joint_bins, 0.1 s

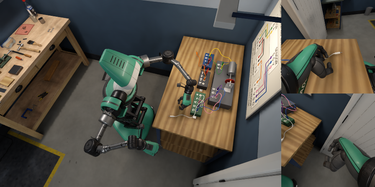R joints 117 96 -74 117 100 -81 28, 437 -365 226, -1 25 -97, 100 -1 -2, 9, tips 18 30 106, 18 64 108, 6 44 74, -10 40 66, -21 39 59. L joints 98 39 -83 86 120 -67 -14, 510 29 79, -42 -16 -89, -42 90 3, 9, tips 18 -30 107, 18 -64 108, 6 -44 75, -10 -40 66, -21 -39 59. Torso joints 180. Base. Camera 557 -587 1347, -26 43 -86, 93 34 -11

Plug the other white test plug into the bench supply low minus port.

129 134 128 127 132 129 129 23 128 128 128 128 128 128 128 128 128 128 128 128 128 128 128 126 113 127 111 130 123 117 25 128 128 128 128 128 128 128 128 128 128 128 128 128 128 128 128 128 128 128
